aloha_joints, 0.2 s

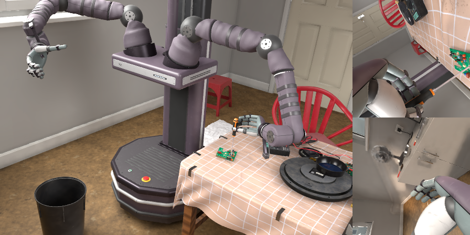R joints 50 63 67 99 24 17 6, 676 -23 448, -6 99 16, 91 12 -41, 114, tips 15 -24 137, 21 109 141, 4 109 141, -13 110 136, -28 111 118. L joints 97 67 28 67 136 -111 -87, 138 485 164, 7 -97 -23, 99 5 11, 12, tips 17 -28 139, 23 -56 141, 4 -55 140, -12 -53 136, -28 -53 121. Torso joints 467. Camera 1389 1103 810, -73 -55 -41, -63 78 7
[1.695, 1.170, 0.488, 1.177, 2.372, -1.939, -1.518, 0.11, 0.017, -0.028, 0.139, 0.023, -0.056, 0.141, 0.004, -0.055, 0.140, -0.012, -0.053, 0.136, -0.028, -0.053, 0.121, 0.875, 1.091, 1.178, 1.734, 0.427, 0.303, 0.105, 1.00, 0.015, -0.024, 0.137, 0.021, 0.109, 0.141, 0.004, 0.109, 0.141, -0.013, 0.110, 0.136, -0.028, 0.111, 0.118, 0.467]

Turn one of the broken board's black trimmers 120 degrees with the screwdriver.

[1.685, 1.179, 0.485, 1.167, 2.367, -1.947, -1.522, 0.00, 0.018, -0.062, 0.125, 0.020, -0.035, 0.131, 0.004, -0.045, 0.135, -0.012, -0.047, 0.134, -0.028, -0.053, 0.121, 0.876, 1.091, 1.179, 1.734, 0.427, 0.304, 0.105, 1.00, 0.015, -0.024, 0.137, 0.021, 0.109, 0.141, 0.004, 0.109, 0.141, -0.013, 0.110, 0.136, -0.028, 0.111, 0.118, 0.467]
